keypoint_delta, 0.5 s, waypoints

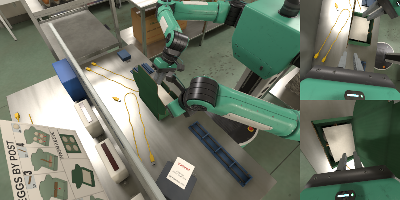R 21 594 536, -38 89 -25, -75 -45 -48, 22. L 80 534 348, -23 90 37, 83 -1 56, 21. Base. Camera 726, -2 81 59, 100 2 0

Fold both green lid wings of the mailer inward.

R434430547549511530543530527 L500500501499500499499500499 B500500500
